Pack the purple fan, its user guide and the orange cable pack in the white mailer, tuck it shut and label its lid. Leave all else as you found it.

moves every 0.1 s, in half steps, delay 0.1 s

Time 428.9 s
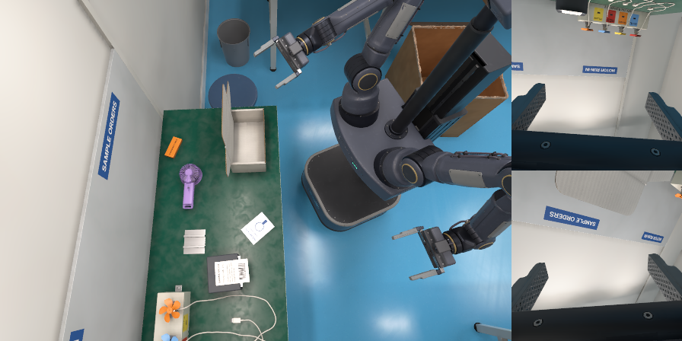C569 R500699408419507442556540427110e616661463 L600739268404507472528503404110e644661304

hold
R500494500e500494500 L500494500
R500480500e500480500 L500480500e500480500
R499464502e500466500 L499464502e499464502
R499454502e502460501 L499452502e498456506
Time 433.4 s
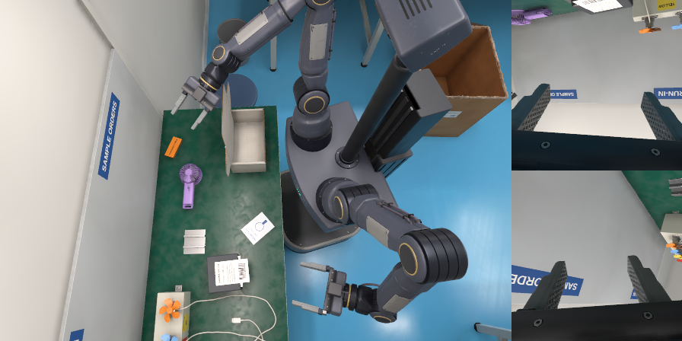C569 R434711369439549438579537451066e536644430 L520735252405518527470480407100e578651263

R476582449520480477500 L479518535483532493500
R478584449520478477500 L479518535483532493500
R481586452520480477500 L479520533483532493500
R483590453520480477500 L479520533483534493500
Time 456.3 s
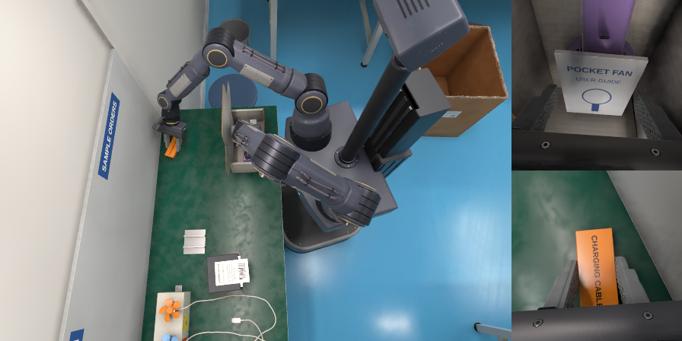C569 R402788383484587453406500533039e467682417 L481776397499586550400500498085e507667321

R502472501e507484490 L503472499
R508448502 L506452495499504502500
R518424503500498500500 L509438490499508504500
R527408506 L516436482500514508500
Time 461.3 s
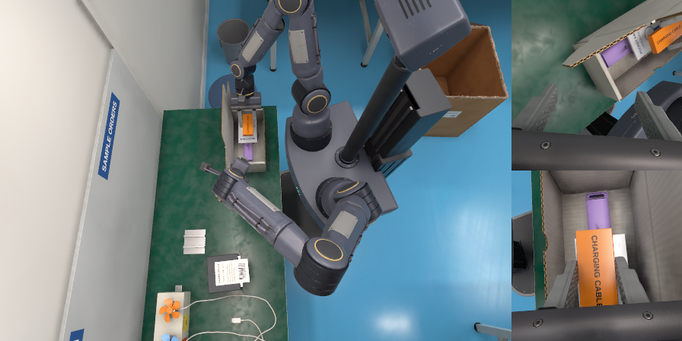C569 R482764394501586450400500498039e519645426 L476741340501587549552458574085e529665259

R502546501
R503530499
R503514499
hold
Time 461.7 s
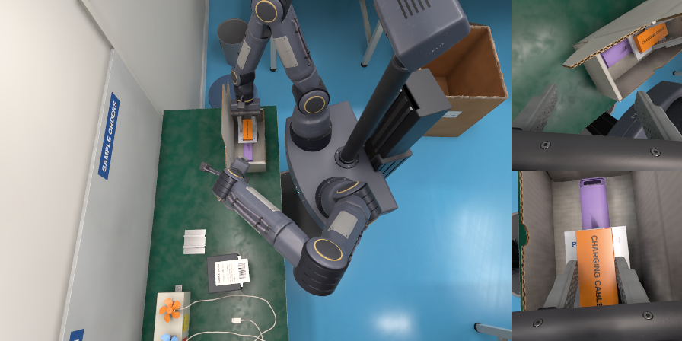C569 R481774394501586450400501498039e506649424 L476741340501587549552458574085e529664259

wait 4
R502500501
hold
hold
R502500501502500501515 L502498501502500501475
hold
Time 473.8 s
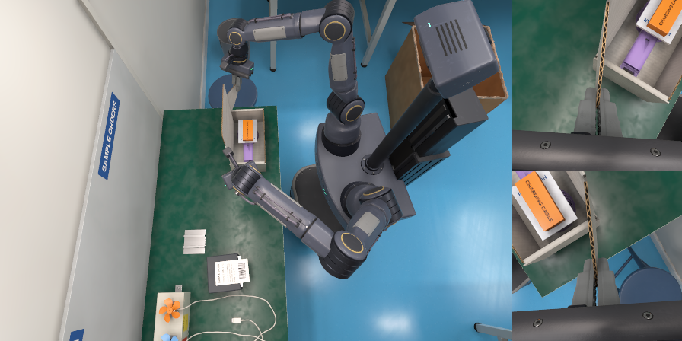C569 R472750427486595473411499546002e554673429 L474750343475587542587500550002e548696267

R521498486498536499500 L521498515500464500500
R519498485498538499500 L521498515500462500500
R520498483500538500500 L520498517501464498500
R518498483500536500500 L516498517499464497500
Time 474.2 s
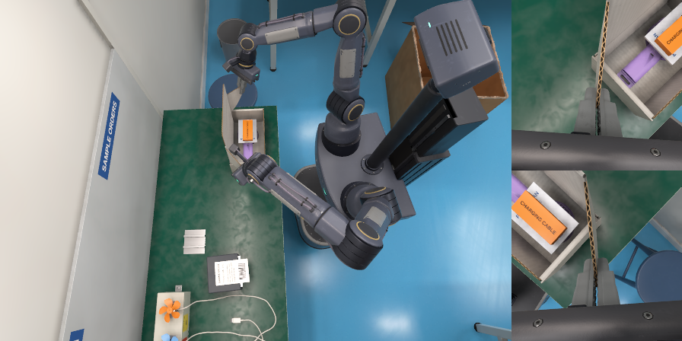C569 R476750424478595478427500568002e563672433 L478750346464587534569500572002e555687272

R517500480500536500500 L516498517498462499500
R515498479500536500500 L515500519500464500500
R515498479500536500500 L513498519500464500500
R513498479500536500500 L512498521501464498500
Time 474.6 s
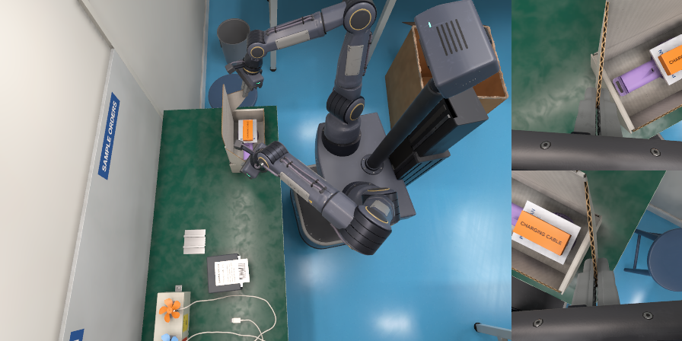C569 R479750421473595485449499586002e569672437 L481750350457587523547500588002e558681280

R513498479500536500500 L510498522501464498500e491492535
R512500476500536500500 L510500522500464500500e489496536
R507500477500536500500 L508500521500464500500
R507500477499536502500 L507500523499464502500
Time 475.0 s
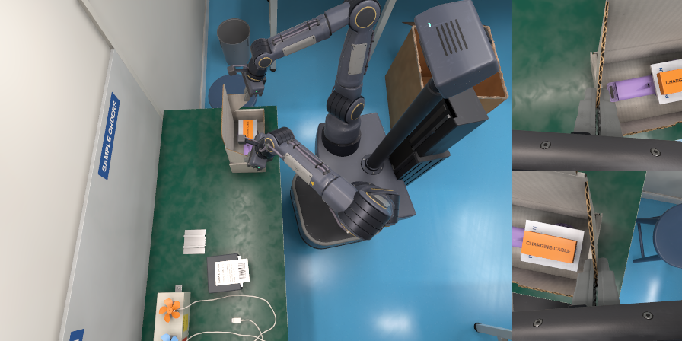C569 R481750416470595493474500597002e572673439 L483750354452587510520500598002e558679288

R507502477498534506500 L507502523501466504500
R511506478498532512500 L511506520501470511500
R514512483498524518500 L512512514501478517500
R516516490499514525500 L516516509501486523500
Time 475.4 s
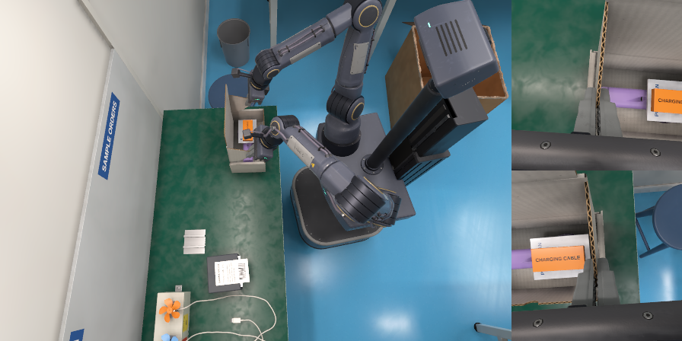C569 R482751412465594499497500600002e573673440 L483751358447585499498500600002e556677297

R516520497497506529500 L516520503500494527500
R515522498499502531500 L516522501499498529500
R515522500499500529500e530514526 L515522500499500529500
R515522500499500529500 L513522500498500527500
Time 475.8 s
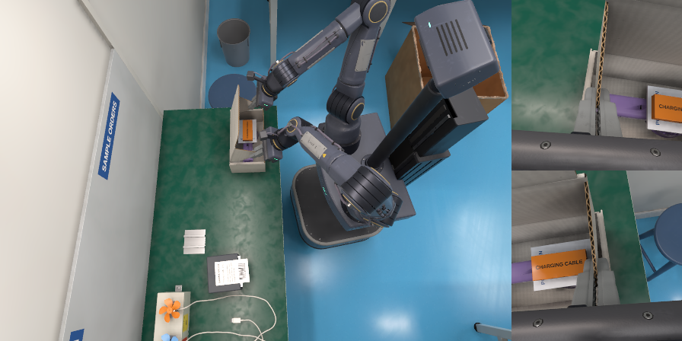C569 R485755411446584501504501600002e580676445 L486755360431572495491498600002e560675302

R513524500500500527500 L513524500498500527500
R511522499499500523500 L511520499499500523500
R508516500498500518500 L506516500498500518500
R507510498499500510500 L504510501498500512500
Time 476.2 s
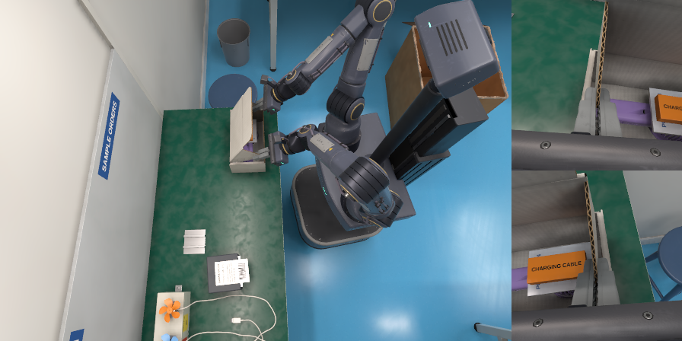C569 R487760411428569500503503600002e584677447 L488760360416554495492497600002e559675308

R505506497
R503502497500500500500
L503500499
hold
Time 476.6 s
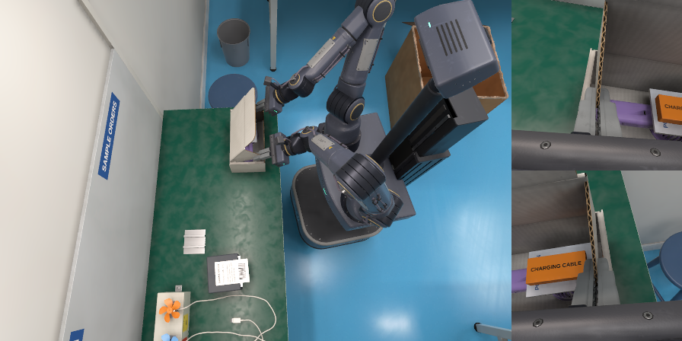C569 R487761411425566500503503600002e584677447 L488761360414551495492497600002e558676311

hold
R503500499501498498540
R503500499501498498540
R503500499501500498540
R503500499501500498540
R503500499500498500540
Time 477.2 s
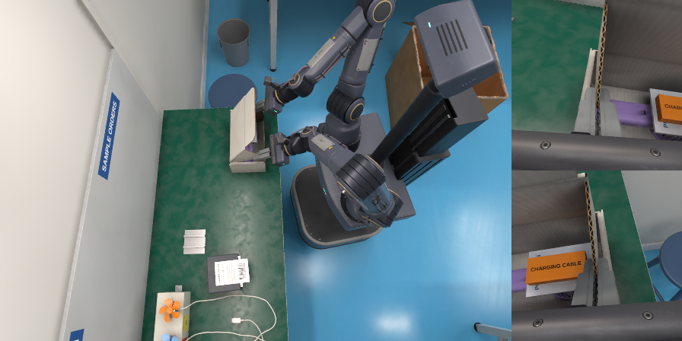C569 R487761411426567501503503600002e584677447 L488761360414552495492497600002e558676311

R504500499500498500540
R503500499501500498540
R500498500501500498537
R500498500500500500500
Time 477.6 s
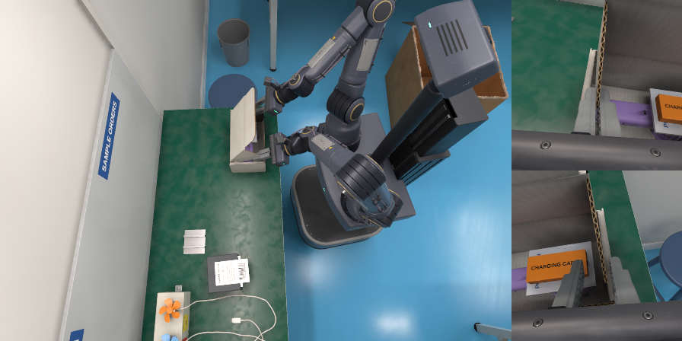C569 R487761411426567500503503600035e584677447 L489761360415552494492497600002e558676311

hold
hold
hold
R508492500
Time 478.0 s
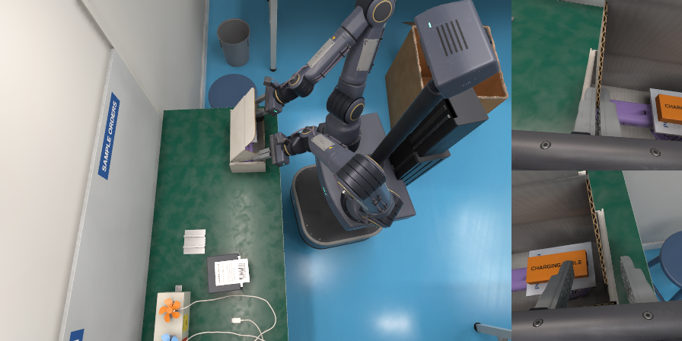C569 R487761411426567500503503600050e584677447 L489761360415552495492497600002e558676311

R521482500
R534470500
R540464498
R541462502504494499500
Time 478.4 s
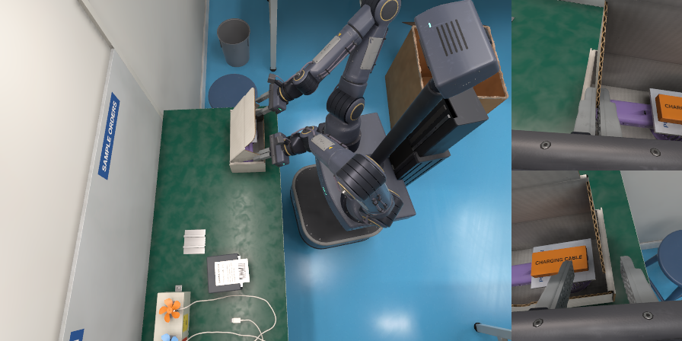C569 R492756411426567500503503600050e590680451 L489761360415552495492497600002e558676311

R534462511509488497500
R522462517514482494500
R514458523519476493500
R505458525523470493500
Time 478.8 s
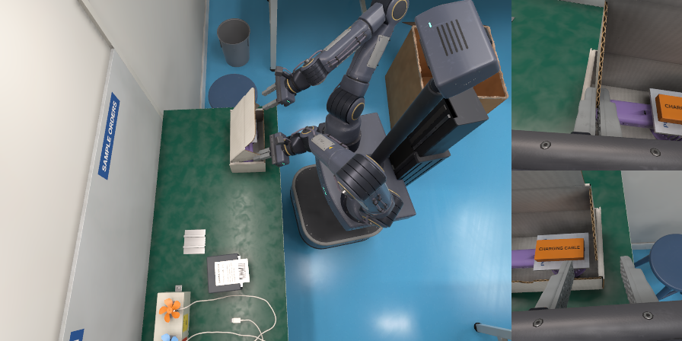C569 R498748414428569498493495600050e601689460 L489761360415552494492497600002e558676311

R496460526523470493500
R485462527524470491500
R475462528523470493500e471506518
R464464527523470493500
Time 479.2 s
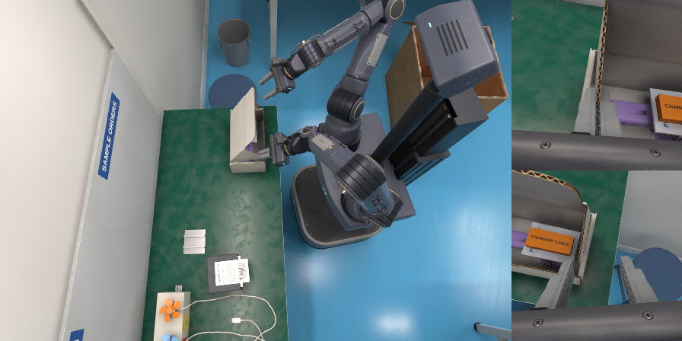C569 R496740420433574494470480593050e602695466 L489761360415552494492497600002e558676311

R457466524523470493500
R448466519523470493500
R440468517523470493500
R434470511523470493500
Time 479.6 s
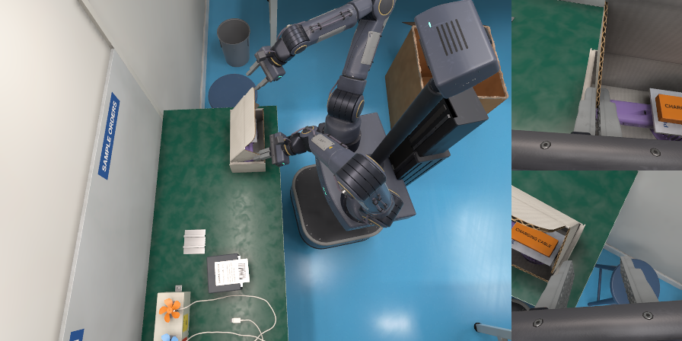C569 R486733425439579492449468580050e592692466 L489761360415552494492497600002e558676311

R434474503521472494500
R437478493521470494500e439458454
R442480484521468494500
R454482473521470494500
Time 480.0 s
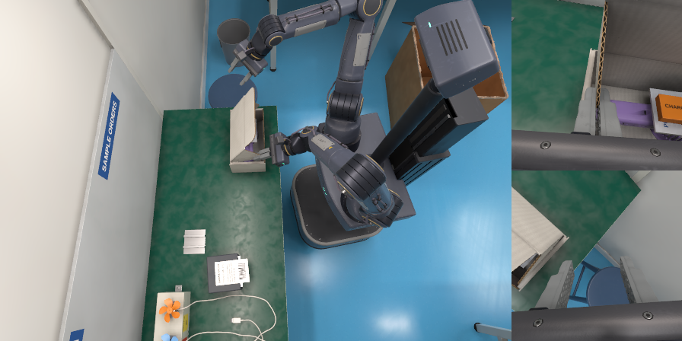C569 R471728425446584492431461561050e579683458 L489761360415552494492497600002e558676311

R469482465521470494500
R485484455520470496500
R500486448520468496500
R515488446521470494500
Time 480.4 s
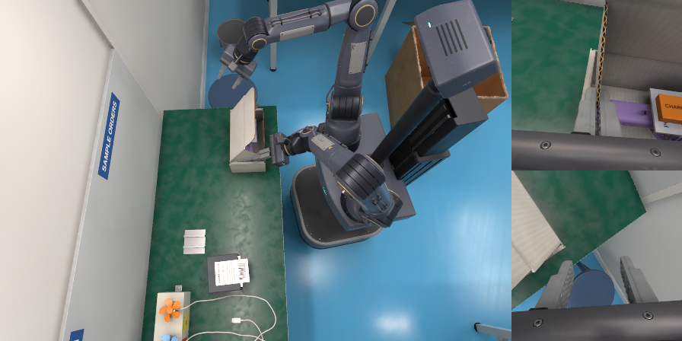C569 R465725417451587494418457537050e571674441 L489761360415552495492497600002e558676311

R528488444521470494500
R536488440521470494500
R541488444519472493500
R542494446516476495500
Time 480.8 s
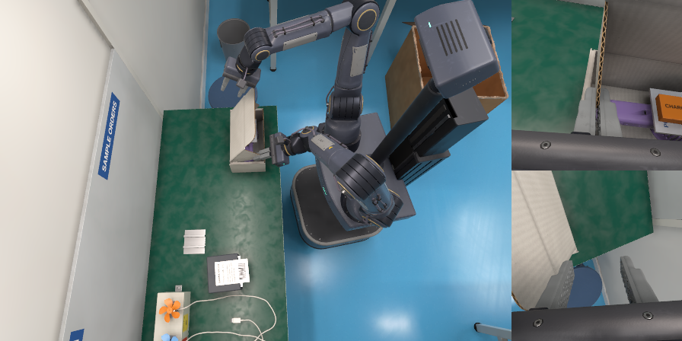C569 R471723405457590497410457511050e570672435 L489761360415552495492497600002e558676311

R542502452512484495500
R542514461506492494500
R545528470503496490500
R539542481500498485500
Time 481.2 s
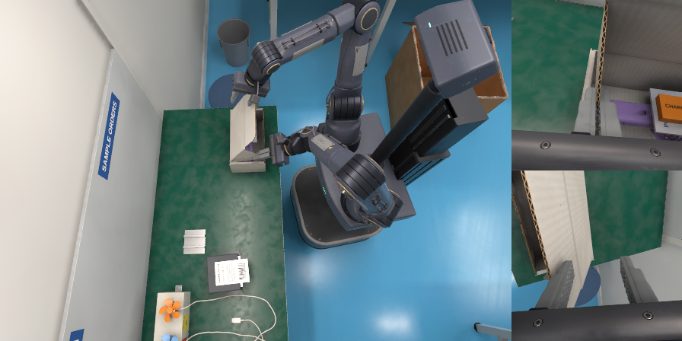C569 R479723396460592499408460498050e570672436 L489761360415552495492497600002e558676311

R529556486500500481500
R516564490499502477500
R506566495500502475500e485480414
R499560497499500477500e477486413
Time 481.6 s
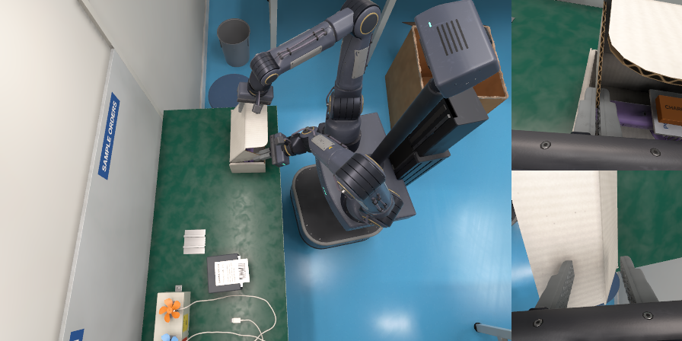C569 R485735394475597500403475497050e569670431 L488761360414551494492497600002e557676311

R495546496499500483500
R496530499499502491500
R500514500
hold
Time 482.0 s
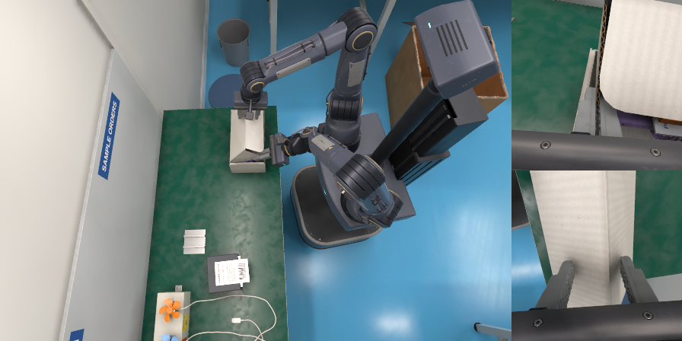C569 R484744393486599500401486497050e565668417 L488761360414551495492497600002e558676311

R499502502500500500500
R499502502
hold
L502500501500500500534
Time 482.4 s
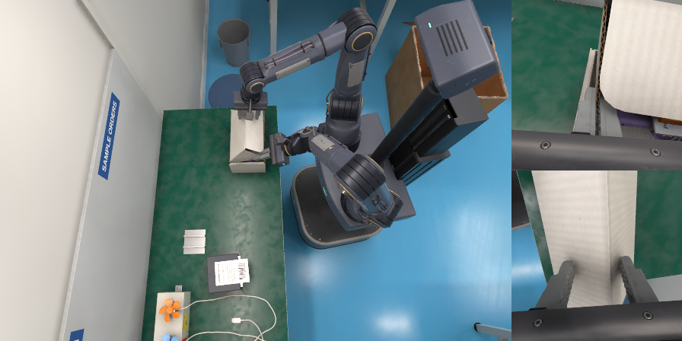C569 R484744393487599500401487497050e564668416 L489761360414551495492497600002e558676311

hold
hold
hold
hold
L503498499
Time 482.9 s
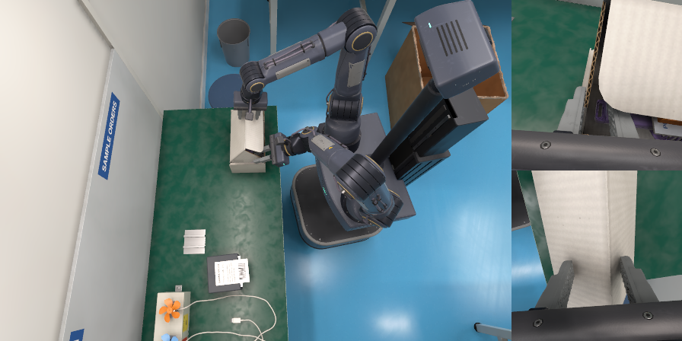C569 R484744393487599500401487497051e564668416 L489761360414551495492497600031e558676311

hold
hold
L510494501
L525486501
L544474501
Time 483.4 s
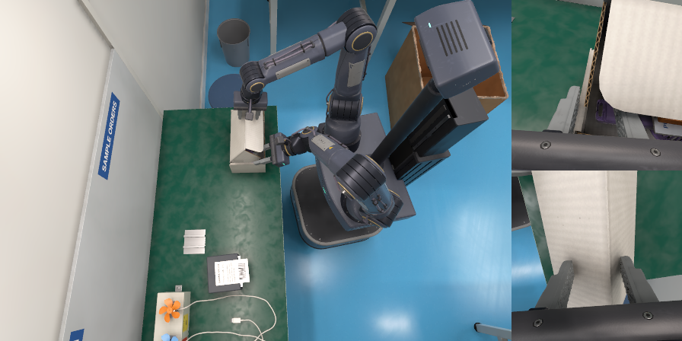C569 R484744393487599500401487497051e564668416 L489761360414552495492497600036e558676311

L560462502
L563460499
L551466491503498499500
R499506502499500504500 L532472470511492499500
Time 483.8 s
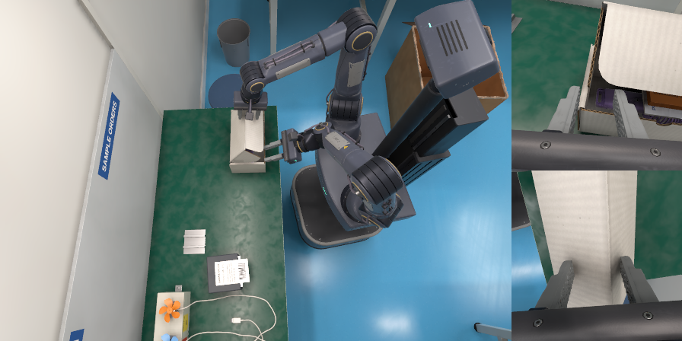C569 R484744393487599500401487497050e564668416 L500754360414551495492497600036e567672307

R499516502500500508500 L514476442520486498500
R501524503501500511500 L498480418524482497500
R503526503500502515500 L487486406528478496500
R504526501500502519500 L482488404528478496500
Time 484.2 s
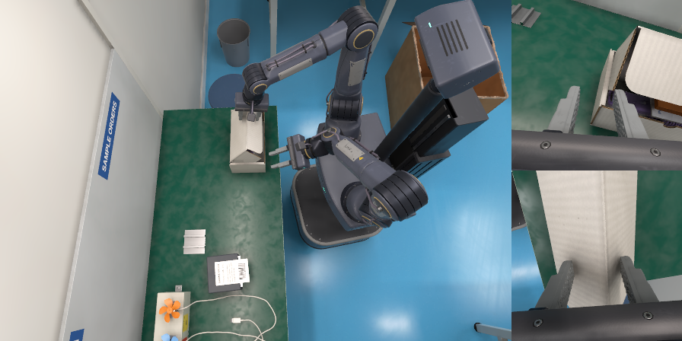C569 R484747393483599500402483497051e565668418 L504749349416553494483485597036e578670296

R506524502499500523500 L478490403531476495500
R506524502499500525497 L479494407529476494500
R508524502499500525509 L478498409528476496500
R508522502499500523500 L477498411528478496500
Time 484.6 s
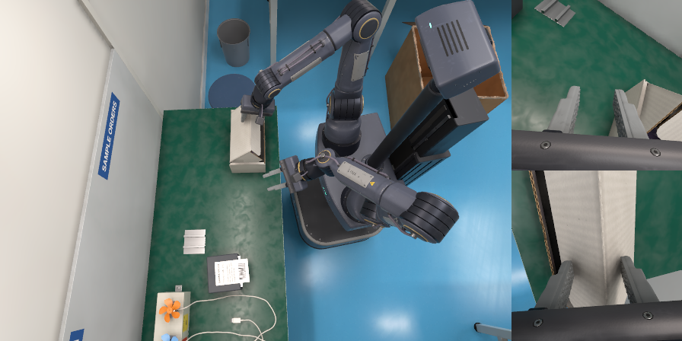C569 R485751393470595500405470498051e569670428 L500747331418557492468467589036e592671285

R508522502499500523500 L478500409528476496500
R510522503499500523500 L479502412526476496500
R510522503499500523500 L482504417527476494500
R508520502500500521500 L483506419527476494500
